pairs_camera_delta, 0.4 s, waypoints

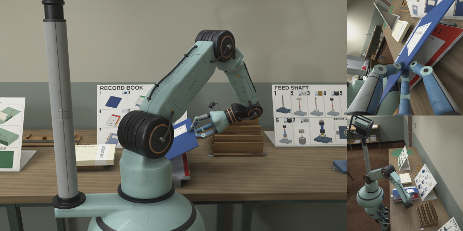R 74 67 1368, -91 39 13, 42 84 34, 0, tips 0 -9 146, 4 4 146, -5 4 146. Base. Camera 683, 1 -94 -34

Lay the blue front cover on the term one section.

position x=-46 y=+5 z=+0 rotation rx=-0.4 ry=-0.7 rz=-0.4 grip=+35 thumb thumb_x=+0 thumb_y=+27 thumb_z=-18 index index_x=-31 index_y=-20 index_z=-32 middle middle_x=+30 middle_y=-18 middle_z=-29 | base forward=-1 left=+0 turn_left=+0.0
